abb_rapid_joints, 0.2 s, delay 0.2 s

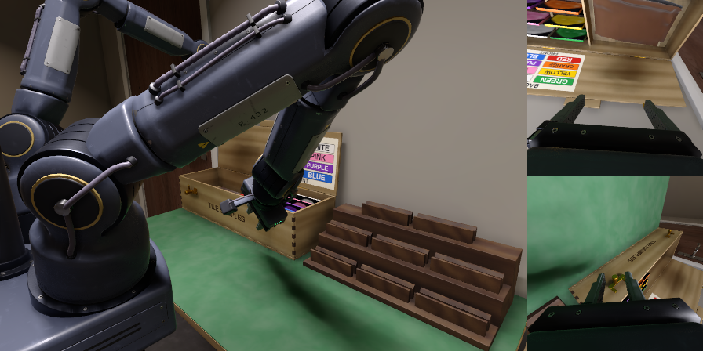R joints 39 48 38 126 -24 -2 13, 430 -72 121, 34 66 -66, 0 71 71, 35. L joints -34 28 -39 88 -3 33 0, 618 222 341, 59 0 -81, -1 100 0, 108. Torso joints 572. Base. Camera -38 -610 412, 66 71 -25, 73 -68 -3
T_ROB_R: MoveAbsJ [39.1,48.0,38.1,125.8,-23.5,-2.1,13.0], vmax, fine, tool0;
T_ROB_R: g_MoveTo 35.4;
T_ROB_L: MoveAbsJ [-33.8,28.2,-38.8,87.7,-2.8,32.9,-0.1], vmax, fine, tool0;
T_ROB_L: g_MoveTo 107.9;
Set_torso [572.3];
Set_base [0.0,0.0,0.0];

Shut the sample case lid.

T_ROB_R: MoveAbsJ [39.1,47.9,38.2,125.8,-23.5,-2.1,13.0], vmax, fine, tool0;
T_ROB_L: MoveAbsJ [-40.2,36.2,-40.3,82.7,-3.6,28.7,9.3], vmax, fine, tool0;
Set_base [-0.1,-0.1,0.0];
